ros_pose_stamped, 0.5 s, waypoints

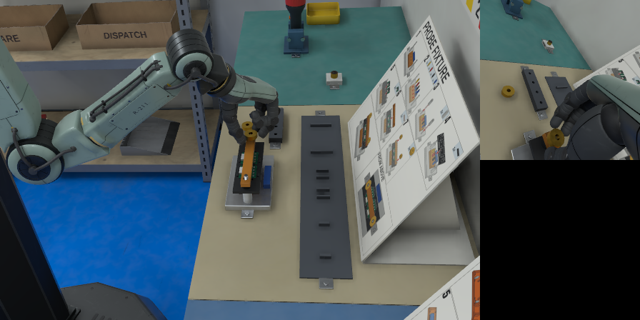R 457 285 89, 1 0 -100, 53 85 0, 27, tips 19 33 148, 31 79 150, 8 79 150, -13 48 80. Camera 841 -586 771, -34 71 -62, 92 37 -8
pose: {position: {x: 0.4567, y: 0.2850, z: 0.0888}, orientation: {x: 0.277, y: 0.961, z: 0.001, w: 0.002}}
gripper: {position: 0.0273}
thumb: {thumb_x: 0.0193, thumb_y: 0.0328, thumb_z: 0.1484}
index: {index_x: 0.0312, index_y: 0.0795, index_z: 0.1500}
middle: {middle_x: 0.0083, middle_y: 0.0789, middle_z: 0.1502}
ring: {ring_x: -0.0132, ring_y: 0.0481, ring_z: 0.0797}

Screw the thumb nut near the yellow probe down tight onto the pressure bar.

pose: {position: {x: 0.4562, y: 0.2845, z: 0.0888}, orientation: {x: 0.279, y: 0.960, z: 0.001, w: 0.001}}
gripper: {position: 0.0180}
thumb: {thumb_x: 0.0193, thumb_y: 0.0368, thumb_z: 0.1484}
index: {index_x: 0.0306, index_y: 0.0741, index_z: 0.1500}
middle: {middle_x: 0.0083, middle_y: 0.0725, middle_z: 0.1502}
ring: {ring_x: -0.0133, ring_y: 0.0483, ring_z: 0.0790}
